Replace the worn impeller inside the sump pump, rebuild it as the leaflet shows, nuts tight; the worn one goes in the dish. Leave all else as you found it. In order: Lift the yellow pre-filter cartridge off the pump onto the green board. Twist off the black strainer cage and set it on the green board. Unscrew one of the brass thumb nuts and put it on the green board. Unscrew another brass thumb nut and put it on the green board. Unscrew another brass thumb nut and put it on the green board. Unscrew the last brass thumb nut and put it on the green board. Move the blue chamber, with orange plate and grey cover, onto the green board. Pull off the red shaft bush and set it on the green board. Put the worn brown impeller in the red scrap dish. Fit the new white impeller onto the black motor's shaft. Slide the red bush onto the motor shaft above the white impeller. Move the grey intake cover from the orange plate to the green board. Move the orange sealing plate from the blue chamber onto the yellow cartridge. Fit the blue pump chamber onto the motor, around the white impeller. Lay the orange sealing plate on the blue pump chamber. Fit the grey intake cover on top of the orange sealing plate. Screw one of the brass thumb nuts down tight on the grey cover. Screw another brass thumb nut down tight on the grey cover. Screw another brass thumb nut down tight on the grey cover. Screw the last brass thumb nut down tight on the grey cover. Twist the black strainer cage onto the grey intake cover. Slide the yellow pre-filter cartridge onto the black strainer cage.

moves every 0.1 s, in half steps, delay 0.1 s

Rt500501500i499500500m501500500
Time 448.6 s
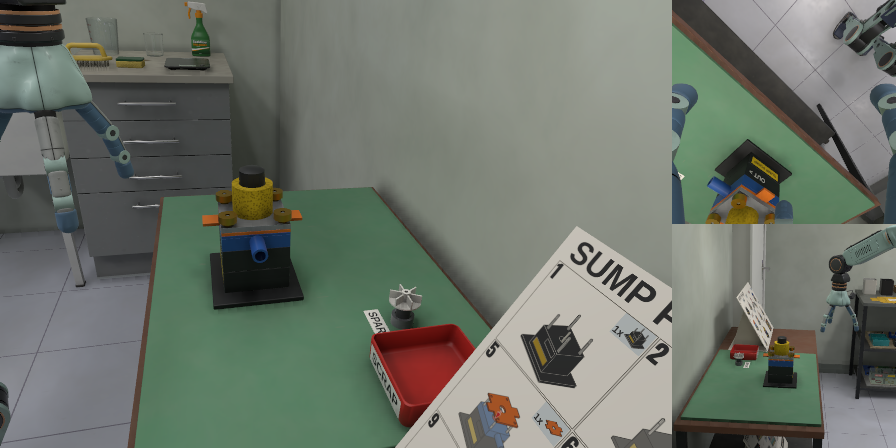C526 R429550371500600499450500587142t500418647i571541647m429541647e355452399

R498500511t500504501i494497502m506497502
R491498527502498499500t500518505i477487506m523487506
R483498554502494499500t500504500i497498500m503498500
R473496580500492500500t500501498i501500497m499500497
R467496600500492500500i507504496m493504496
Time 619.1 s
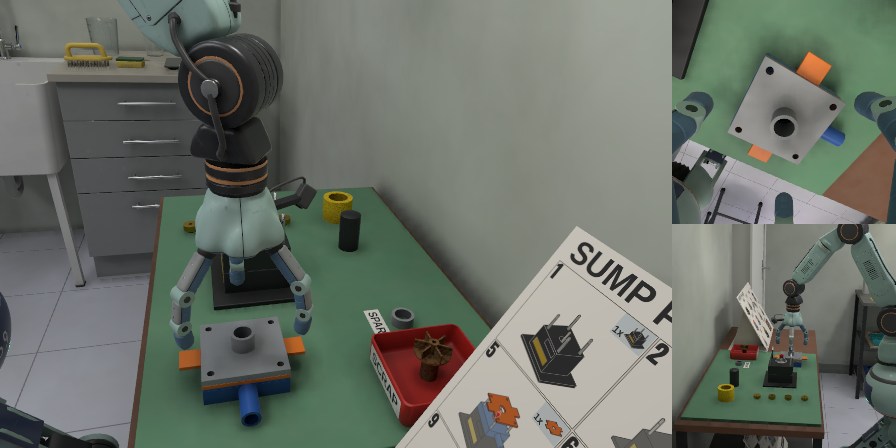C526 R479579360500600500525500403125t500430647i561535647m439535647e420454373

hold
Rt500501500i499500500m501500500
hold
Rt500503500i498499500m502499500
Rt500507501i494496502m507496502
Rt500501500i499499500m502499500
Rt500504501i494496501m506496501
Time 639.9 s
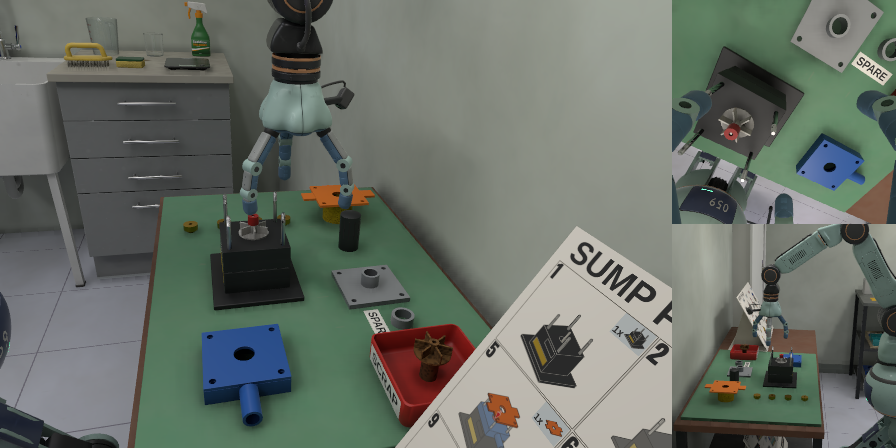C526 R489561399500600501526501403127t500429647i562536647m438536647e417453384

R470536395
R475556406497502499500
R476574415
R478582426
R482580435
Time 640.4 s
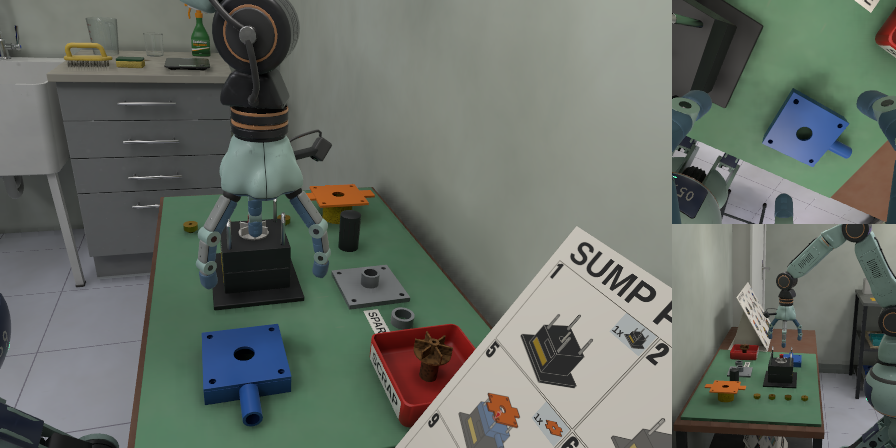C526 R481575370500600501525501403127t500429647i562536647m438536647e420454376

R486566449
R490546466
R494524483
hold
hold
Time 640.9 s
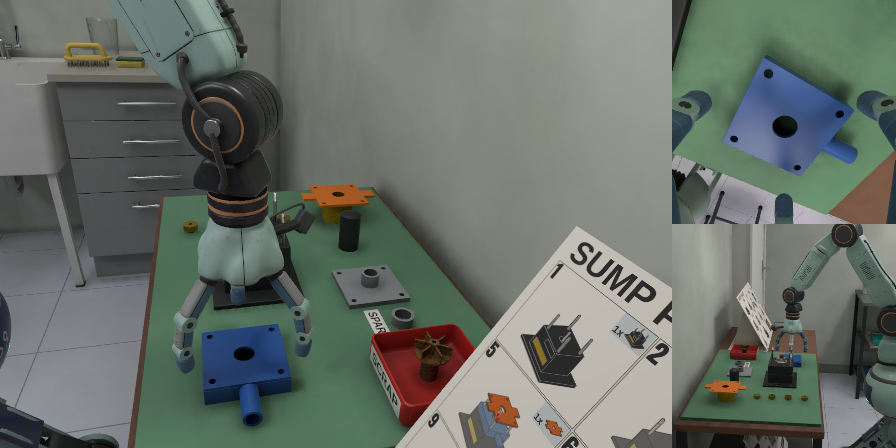C526 R479588360500600500525500403127t500429647i562536647m438536647e426457372

hold
R502524499
R503546498500498500500t500505500i496498500m504498500
R503546498
R502534499i496498500m504498500
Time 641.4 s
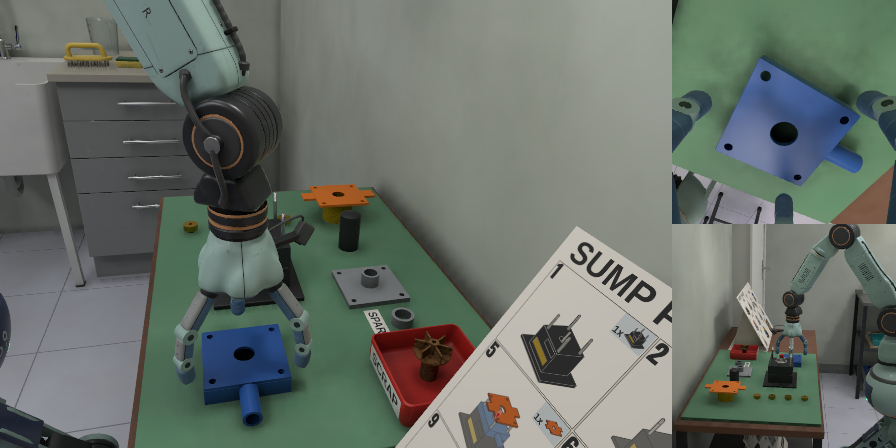C526 R479593360500600500526500403125t500430647i561535647m439535647e429460372

R497518499i496498500m504498500
R498506501i496498500m504498500
R500500500t500502500i496498500m504498500
Rt500503499i496498500m504497500
Rt500503499i500499500m500499500
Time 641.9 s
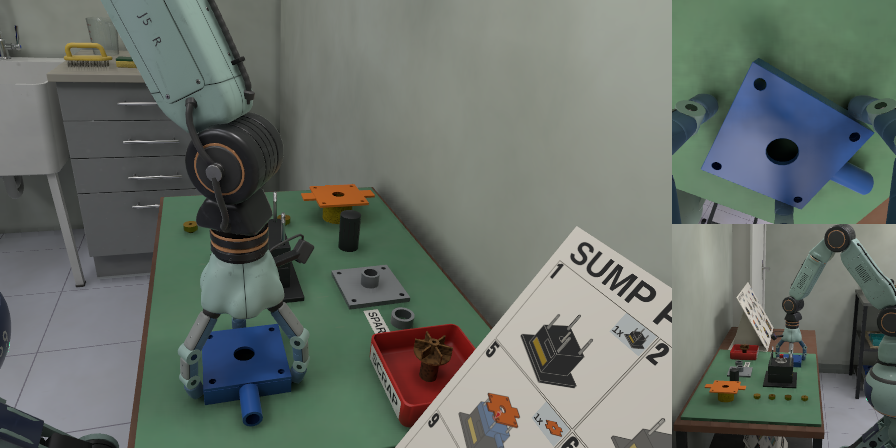C526 R479597360500600500526500403113t500434647i555532647m445532647e432462371

R500500500t500503500i501500500m499500500
Rt500503500m500501500
Rt500503500
Rt500503500
Rt500503500
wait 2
Rt500499500i496498500m505498500
Rt500505501i488494501m512493501
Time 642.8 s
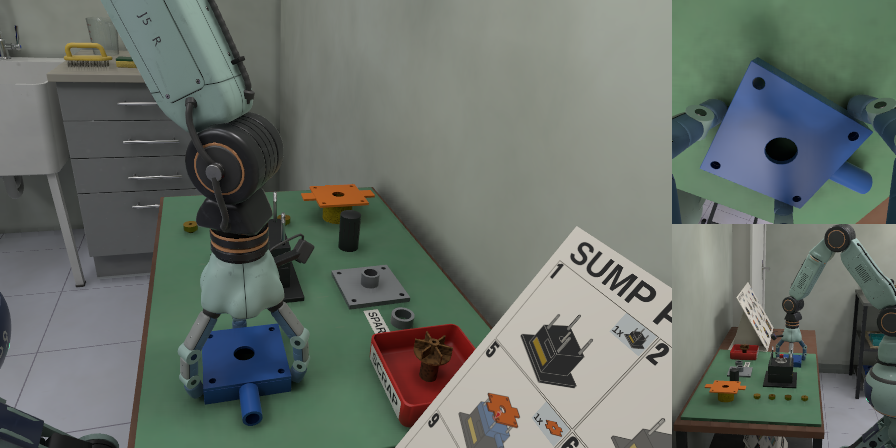C526 R479597360500600500526500403107t500442647i555531647m446531646e432462371

Rt500511500i481490500m519490500
Rt500512500i481490500m519490500
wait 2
R500492500m519491500
R501480502
R500454507
R499430513
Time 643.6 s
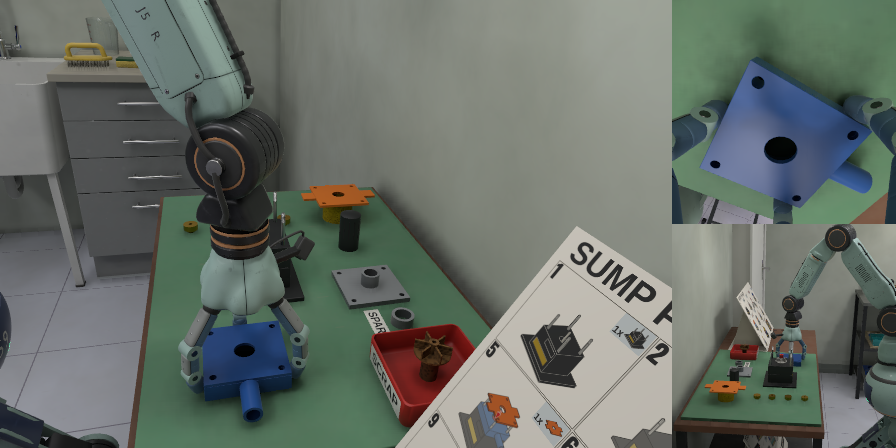C526 R479595360500600500526500403103t500443647i554529647m447529647e431461372

R497412525
R497404540
R497404550
R497410557i481492500m518492500
R497422569
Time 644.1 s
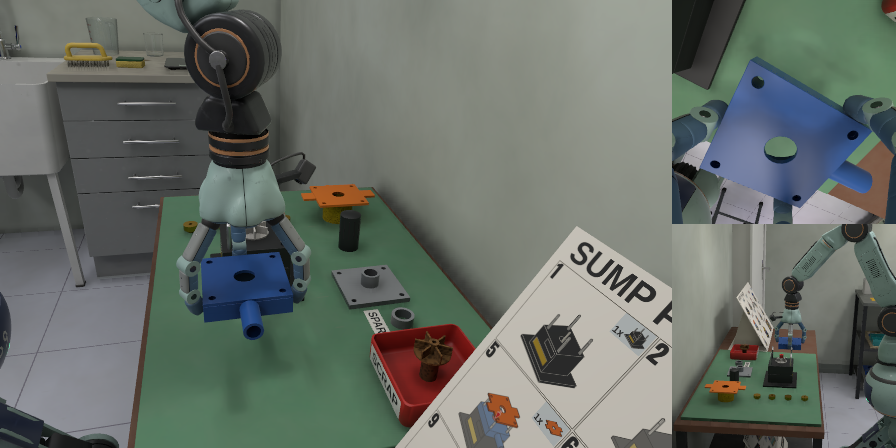C526 R478572369500600500526500403103t500443647i554529647m447529647e415451376

R496434581
R494452594
R494468601
R493486607
R494502601
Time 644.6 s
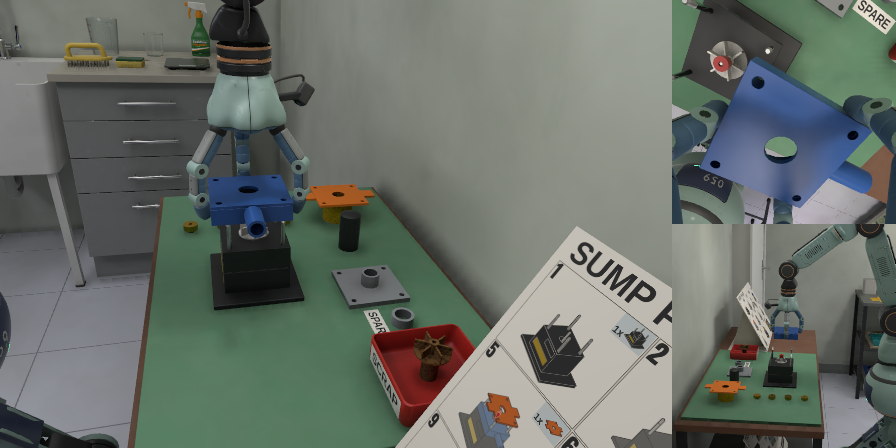C526 R477556391500600499526499403103t500443647i554529647m447529647e404447381

R495524580
R498540552
R499534524i480493500m519493500
R500518507
R498506501
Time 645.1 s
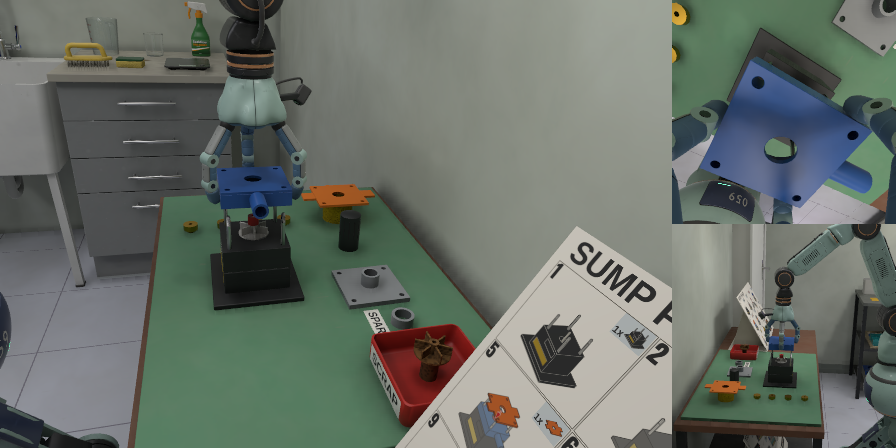C526 R476562410500600499526499403103t500444647i553530647m447530647e409449386

R499502498
hold
hold
R500504500
R499510498
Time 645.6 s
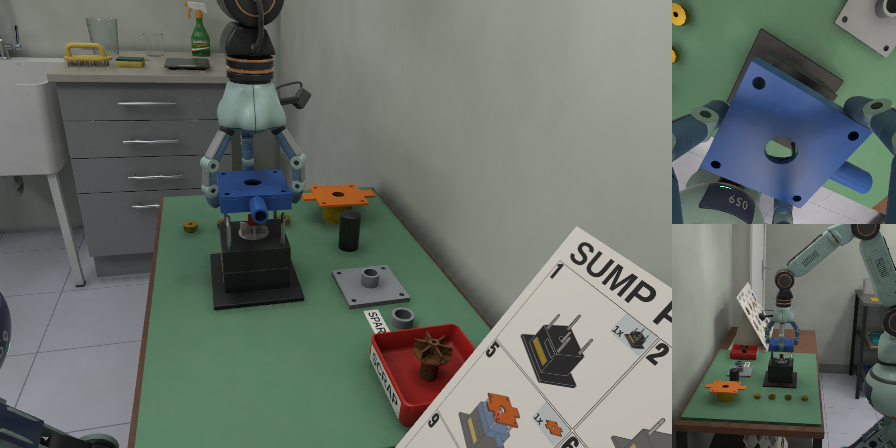C526 R475563410500600500526500403103t500444647i553530647m447530647e410450386

R501512497
R502510499
R500512500
R498512501
R500512500
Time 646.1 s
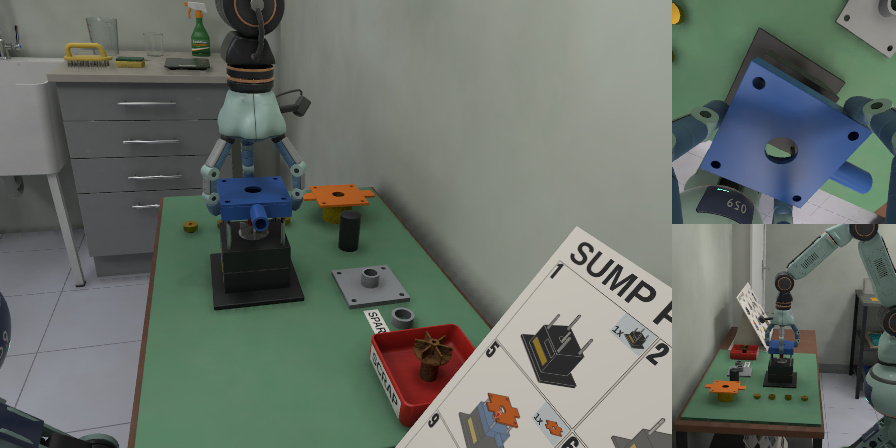C526 R475567409500600500526500403103t500444647i553530647m447530647e411450387

R500512500
R500512500
R500512500
hold
hold
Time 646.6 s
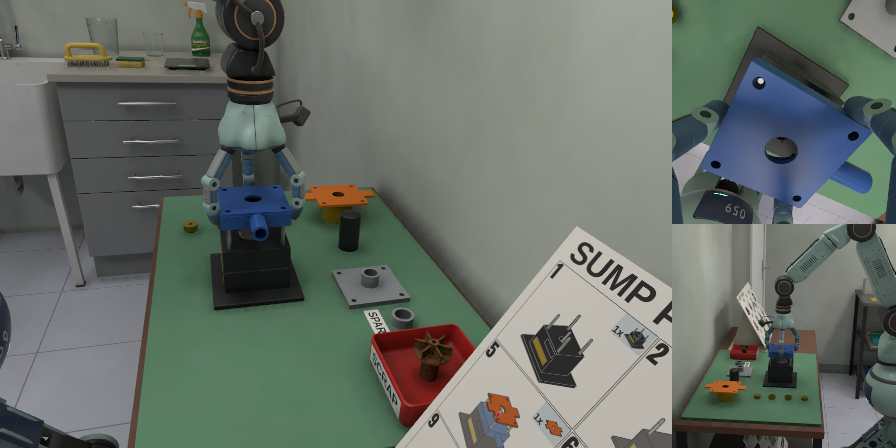C526 R475570409500600500526500403103t500444647i553530647m447530647e413451387

Ri480493500m520493500
hold
R500500500
R500508500
R500516500
R500518500
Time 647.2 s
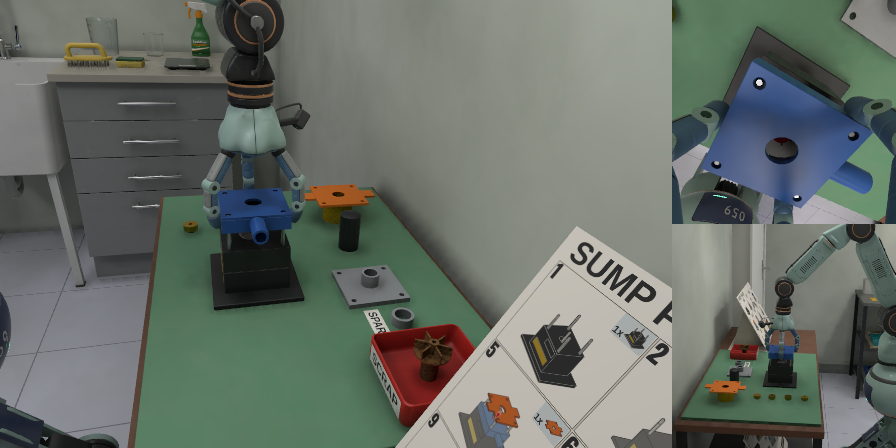C526 R475571409500600500526500403103t500444647i553530647m447530647e413451387

R500518500
R500518500
R500518500
R500518500
R500518500
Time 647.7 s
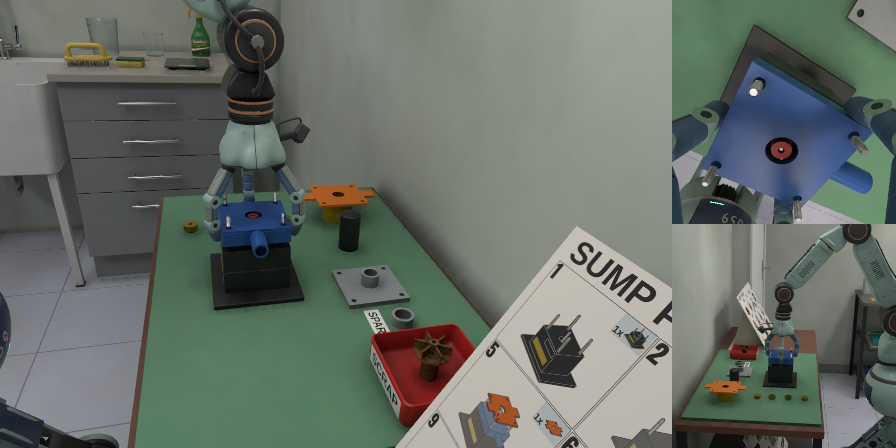C526 R475576409500600500526500403103t500444647i553530647m447530647e416453388

R499510498m521493500
hold
R500502500
R500502500
Rt500507500i485494500m516495500
Rt500502500i495498500m505498500
R500500500t500499500i501501500m499500500
Rt500497500i503502500m497501500
Rt500495500i504502500m496502500
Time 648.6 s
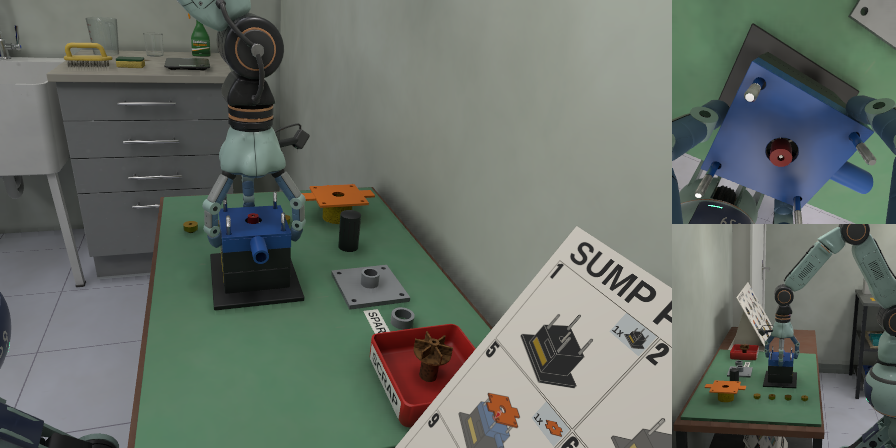C526 R475578409500600500526500403106t500443647i555531647m445531647e418454389

Rt500486500i509505500m491506500
Rt500488500i506504500m494504500
Ri503502500m497502500
Ri499500500
hold
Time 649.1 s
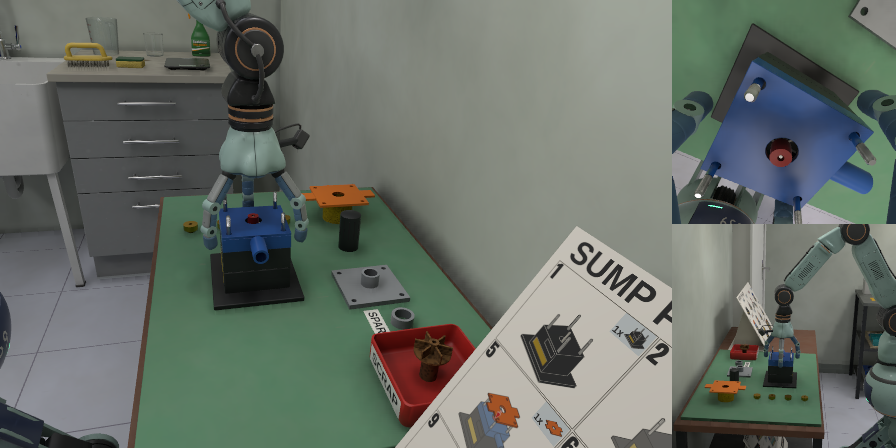C526 R475578409500600500526500403126t500430647i562536647m438535647e418454389

hold
hold
R500482500
R500462500
R500442500
R502432503
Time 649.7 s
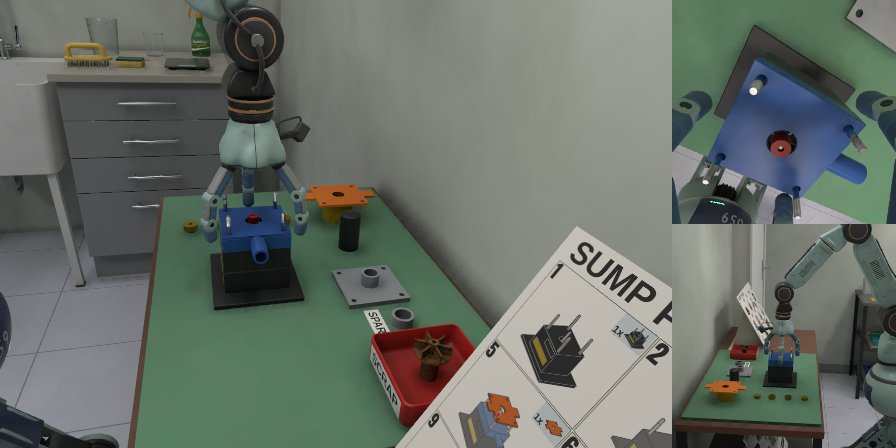C526 R475574409500600500526500403126t500429647i561535647m438535647e415452388

R509442518
R521460539
R538480566
R551496586
R557508594
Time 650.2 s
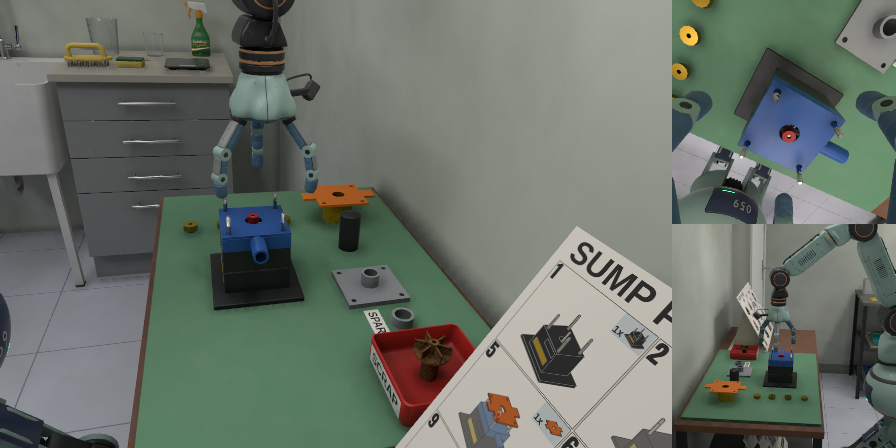C526 R481561420500600500526500403126t500429647i561535647m438535647e416453391

R557516599
R555522596
R554530594
R554540594
R550548589
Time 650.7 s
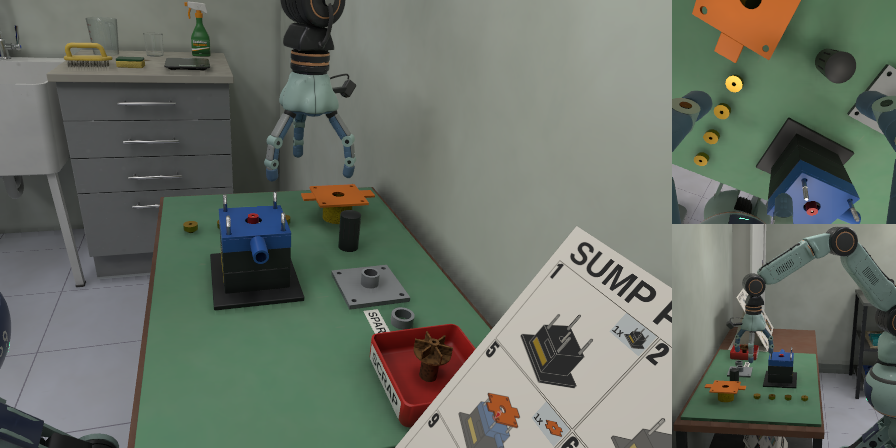C526 R496567447500600499526499403126t500429647i561535647m438535647e432469407

R550550584
R546548578
R535538561
R526526543
R514512522
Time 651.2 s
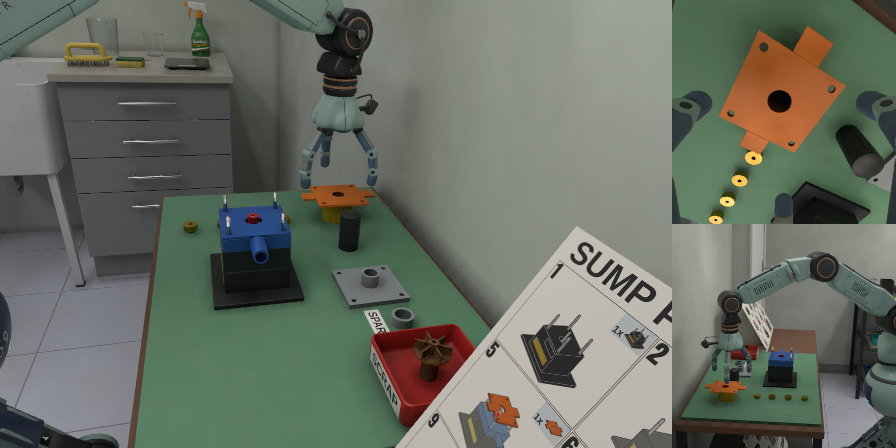C526 R507578466500600499526499403126t500429647i561535647m438535647e441487418

hold
R500500500
hold
R500504500
R502516499501502502500
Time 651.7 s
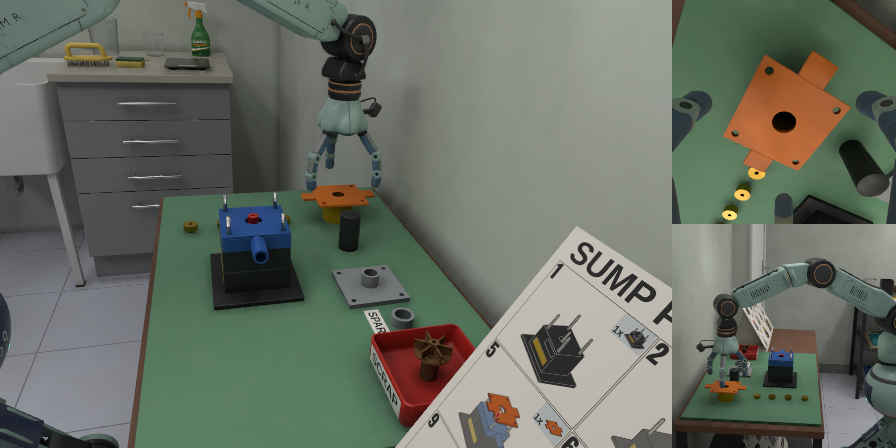C526 R509579469500600500526500403126t500429647i561535647m438535647e442490420

R502532499
R502538499500500500500
R501536497t500505500i496498500m503498500
R499524498
R500510500m503498500
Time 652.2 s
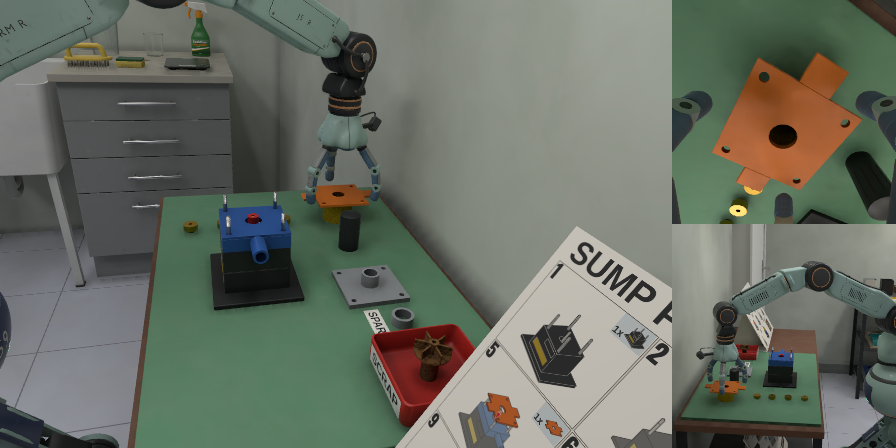C526 R509587468500600500525500403122t500432647i559534647m440534647e444494421

R500504500i496498500m504498500
Rt500501500i496498500
Rt500502500i496498500m504498500
Rt500503500i496498500m504498500
Ri496498500
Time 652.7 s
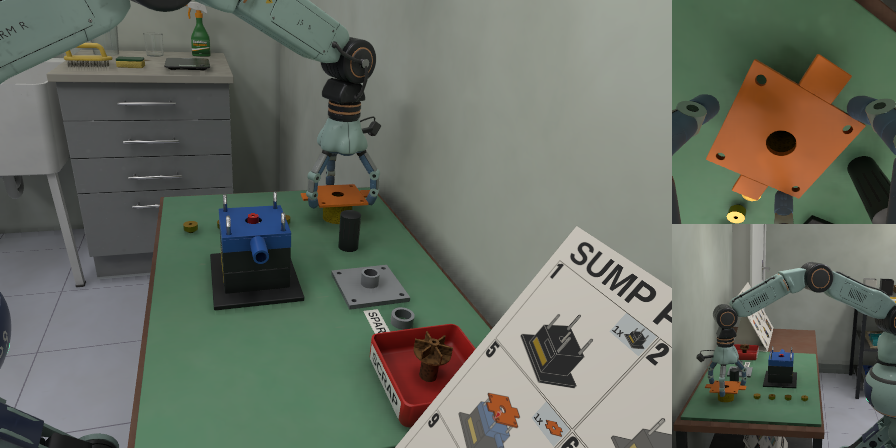C526 R509588468500600500525500403112t500436647i554532647m444532647e444494421

Rt500503500i501500500m499501500
Rt500503500
Rt500503500i501501500
Rt500503500
hold
Rt500502500
Rt500497500
Rt500501500i494497501m505497501
Ri496498500m504498500
Ri500501500m500501500
Ri501501500
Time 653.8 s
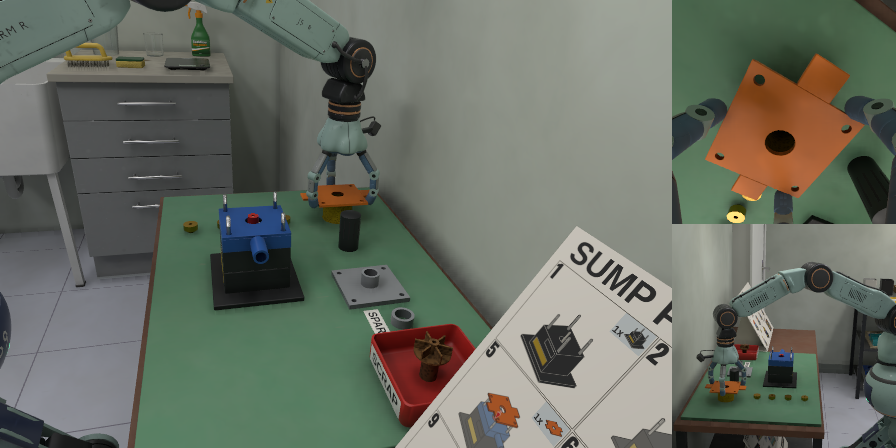C526 R509588468500600500525500403107t500441647i554531647m445531647e444494421

Rm499501500
Rt500501500
Rt500502500
Rt500500499i496498500m504498500
Rt500505500i489494501m511494501
Rt500511500i482490500m518490501
Rt500512500i482490500m518490500
Ri482491500m518491500
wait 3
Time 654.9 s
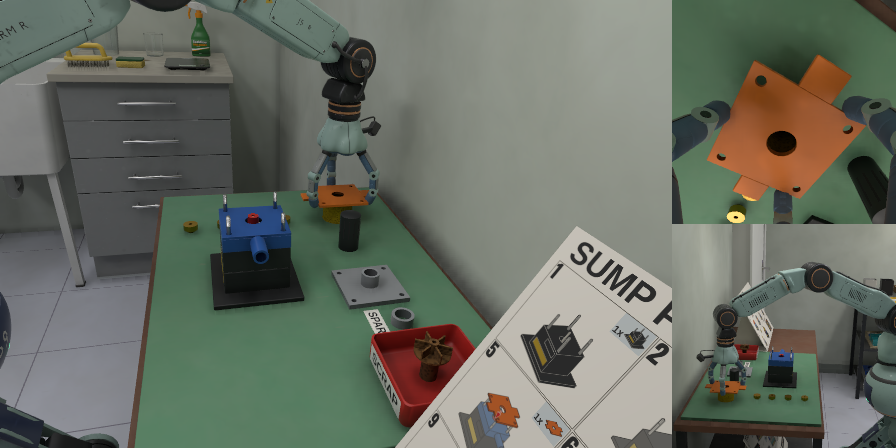C526 R509588468500600500525500403102t500445647i553529647m446530647e444494421

Rm518492500
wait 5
R500496500i482493499
R500494500
R500492500
R500492500
R500494500
hold
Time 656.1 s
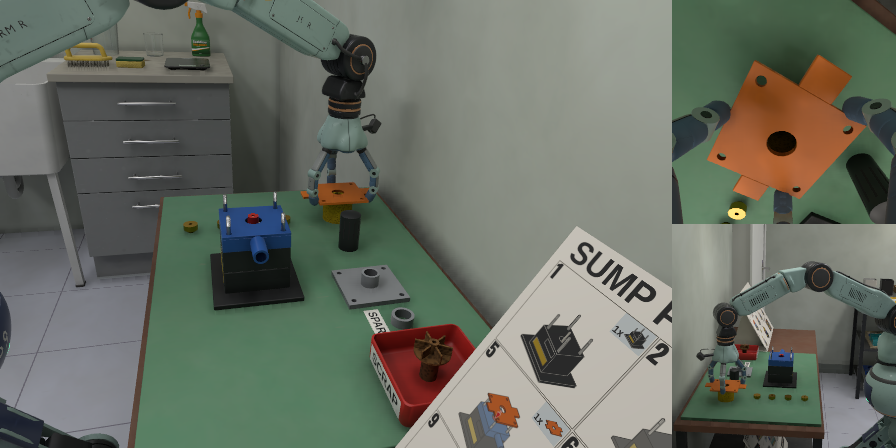C526 R509587468500600500525500403102t500445647i553529647m446530647e444493421

hold
hold
R500492500
R499482498
R492464488i481493500m519493500
R484450472
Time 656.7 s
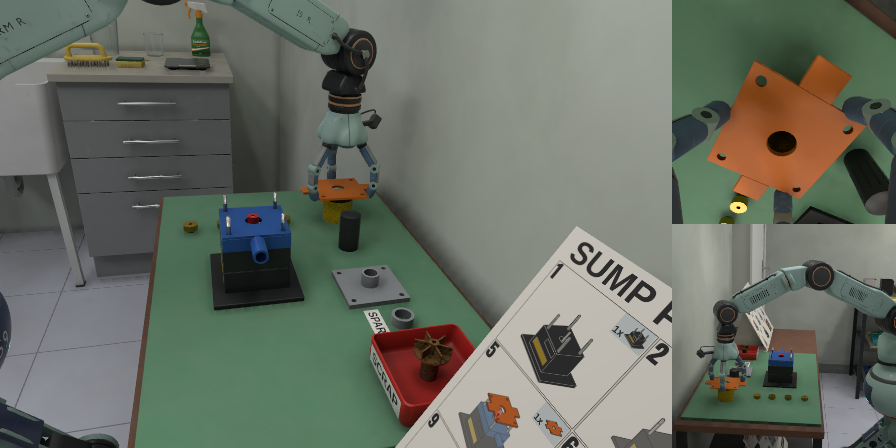C526 R509583467500600500525500403102t500445647i553529647m446530647e442490420

R474442453
R465444439
R460448431
R458454427
R457460426
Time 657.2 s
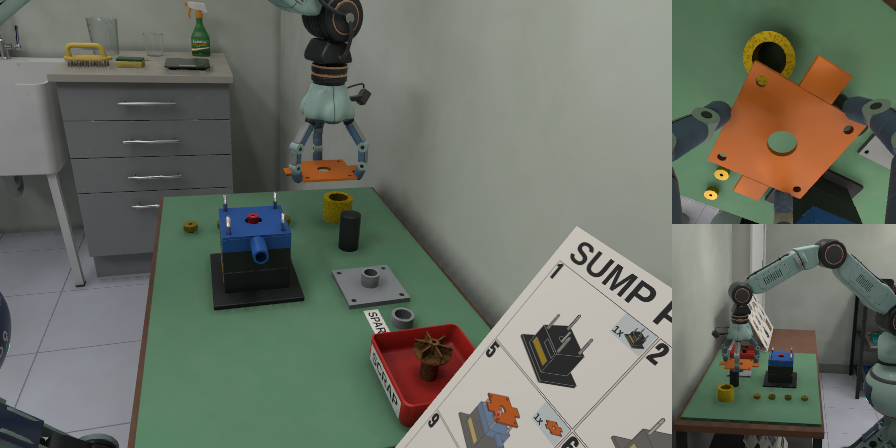C526 R500569453500600501525500403102t500445647i553530647m446530647e435474410

R455466424
R454472422
R453478421
R452484419
R452488419
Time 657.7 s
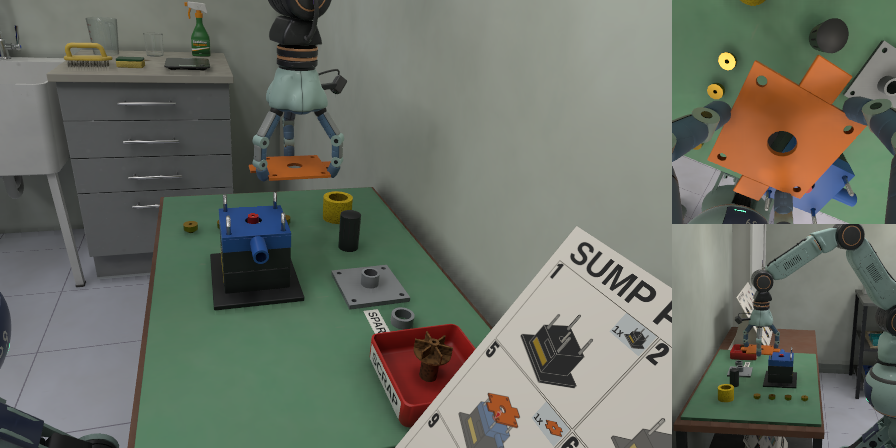C526 R488562431500600501525501403102t500445647i553530647m446530647e422458397

R452492419
R454500422
R463514436
R475526454
R488524477
